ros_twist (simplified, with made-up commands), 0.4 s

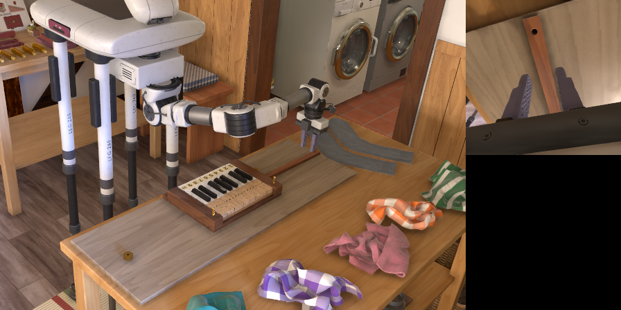R 607 386 69, 0 -1 -100, 100 -2 0, 33. Base. Camera 1625 -1131 1043, -58 64 -50, 71 70 7

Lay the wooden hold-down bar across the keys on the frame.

twist: {linear: {x: 0.000, y: -0.001, z: -0.009}, angular: {x: 0.01, y: 0.01, z: 0.02}}
gripper: {position: 0.033}
cmd_vel: {linear: {x: 0.000, y: 0.000}, angular: {z: 0.000}}
